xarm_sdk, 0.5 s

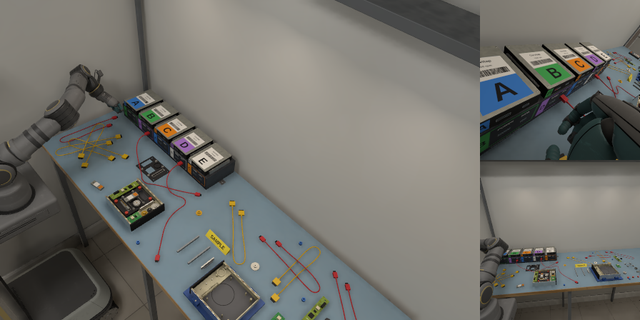R 583 168 108, 27 15 -95, 28 -96 -7, 9, tips 15 24 90, 15 54 92, 6 36 63. Base. Camera -26 -1078 1203, 54 45 -72, 71 -70 10
arm.set_servo_cartesian([583.2, 167.9, 107.7, -175.9, -17.3, 15.1])
arm.set_gripper_position(95)
arm.move_thumb(15.0, 23.8, 90.4)
arm.move_index(14.7, 54.5, 91.6)
arm.move_middle(5.6, 36.4, 62.7)
base.move(0.0, 0.0, 0.0)

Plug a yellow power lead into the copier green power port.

arm.set_servo_cartesian([509.1, 138.7, 78.9, -182.4, -28.1, -9.5])
arm.set_gripper_position(98)
arm.move_thumb(15.1, 23.2, 90.8)
arm.move_index(14.8, 55.1, 92.2)
arm.move_middle(5.5, 36.5, 62.2)
base.move(0.0, -0.2, 0.0)
